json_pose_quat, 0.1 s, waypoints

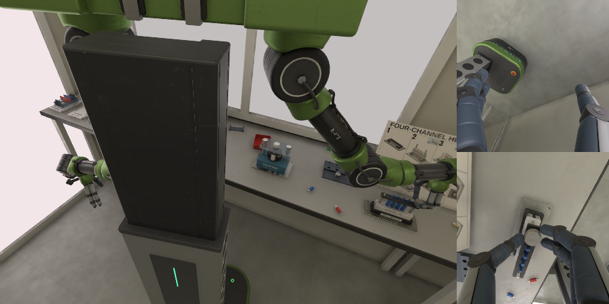R 276 -800 972, -1 0 -100, -99 -13 1, 23, tips 0 -21 145, 12 19 146, -12 20 146. L 195 548 765, -4 -24 -97, 87 47 -15, 126, tips 0 75 145, 12 -74 147, -12 -74 147. Base. Camera -453 -177 1663, 77 13 -63, 19 -98 4
{"right": {"position": [0.276, -0.800, 0.972], "rotation": [0.003, 0.752, -0.660, -0.002], "gripper": 0.023, "thumb": [0.000, -0.021, 0.145], "index": [0.012, 0.019, 0.146], "middle": [-0.012, 0.020, 0.146]}, "left": {"position": [0.195, 0.548, 0.765], "rotation": [0.045, 0.500, 0.857, -0.114], "gripper": 0.126, "thumb": [0.000, 0.075, 0.145], "index": [0.012, -0.074, 0.147], "middle": [-0.012, -0.074, 0.147]}, "base": [0.000, 0.000, 0.000]}

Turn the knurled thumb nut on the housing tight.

{"right": {"position": [0.276, -0.799, 0.973], "rotation": [0.001, 0.908, -0.419, -0.002]}, "left": {"position": [0.195, 0.549, 0.764]}, "base": [0.000, -0.001, 0.000]}
